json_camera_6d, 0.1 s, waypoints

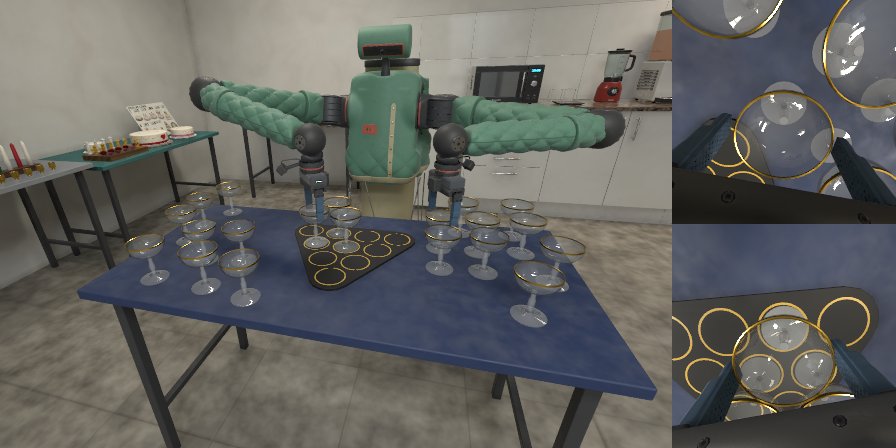R -64 -40 1005, 3 91 42, -37 -38 85, 90. L 304 -27 968, 3 91 42, 27 40 -88, 102. Base. Camera 1220, -3 -91 -42
{"right": {"position": [-0.064, -0.040, 1.005], "rotation": [-0.928, 0.183, -0.325, -0.372, -0.381, 0.847], "gripper": 0.090}, "left": {"position": [0.304, -0.027, 0.968], "rotation": [0.962, -0.138, 0.236, 0.271, 0.395, -0.877], "gripper": 0.102}, "base": [0.000, 0.000, 0.000]}

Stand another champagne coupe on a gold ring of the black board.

{"right": {"position": [-0.064, -0.037, 1.007], "rotation": [-0.928, 0.183, -0.325, -0.372, -0.380, 0.847], "gripper": 0.087}, "left": {"position": [0.304, -0.024, 0.969], "rotation": [0.964, -0.134, 0.231, 0.266, 0.396, -0.879], "gripper": 0.102}, "base": [0.000, 0.000, 0.000]}
